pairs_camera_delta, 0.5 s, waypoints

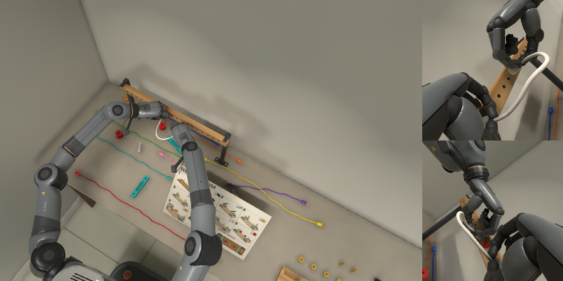R -139 -40 1336, -11 -20 97, -42 -88 -23, 0, tips 17 35 108, 24 51 110, 6 44 70, -13 41 62. L -205 -103 1381, 38 16 91, -90 31 32, 0, tips 17 -35 107, 24 -48 108, 6 -45 63, -14 -43 56. Base. Camera 1465, 7 -45 -89

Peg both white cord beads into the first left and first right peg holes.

R: position x=+1 y=-3 z=+6 rotation rx=-0.3 ry=-0.2 rz=+0.0 thumb thumb_x=+1 thumb_y=+5 thumb_z=-2 index index_x=+0 index_y=-4 index_z=-2 middle middle_x=+0 middle_y=+0 middle_z=+0 ring ring_x=+0 ring_y=+0 ring_z=+0 | L: position x=-3 y=+1 z=-2 rotation rx=+0.0 ry=-0.1 rz=-0.3 thumb thumb_x=+2 thumb_y=-17 thumb_z=-7 index index_x=-1 index_y=+11 index_z=-9 middle middle_x=+0 middle_y=+0 middle_z=+0 ring ring_x=+0 ring_y=+0 ring_z=+0 | base forward=+1 left=+0 turn_left=-0.1
